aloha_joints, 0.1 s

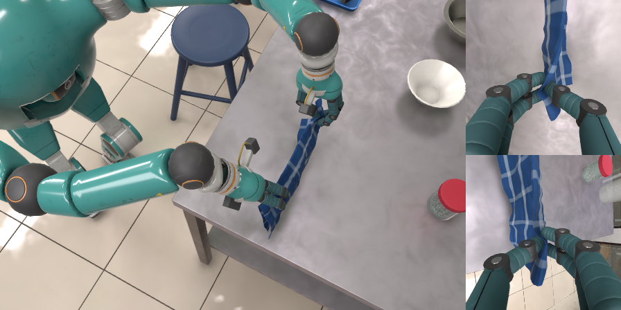R joints 129 19 -50 46 72 -71 30, 715 162 914, 42 48 -77, 79 22 57, 0, tips 0 -6 147, 12 5 148, -12 6 147. L joints 119 73 -52 72 -100 105 -138, 655 362 915, 22 7 -97, -93 -30 -23, 0, tips 0 8 146, 12 -4 147, -12 -3 147. Torso joints 259. Camera 852 -93 1723, -29 29 -91, 70 72 0
[2.077, 1.277, -0.906, 1.249, -1.740, 1.840, -2.408, 0.00, 0.000, 0.008, 0.146, 0.012, -0.004, 0.147, -0.012, -0.003, 0.147, 2.258, 0.334, -0.878, 0.798, 1.250, -1.241, 0.529, 0.00, 0.000, -0.006, 0.147, 0.012, 0.005, 0.148, -0.012, 0.006, 0.147, 0.259]

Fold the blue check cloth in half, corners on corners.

[2.212, 1.167, -1.052, 0.936, -1.645, 1.943, -2.547, 0.00, 0.000, -0.005, 0.140, 0.012, 0.007, 0.142, -0.012, 0.005, 0.143, 2.271, 0.330, -0.875, 0.785, 1.260, -1.262, 0.525, 0.00, 0.000, 0.003, 0.143, 0.012, -0.004, 0.144, -0.012, 0.001, 0.145, 0.256]
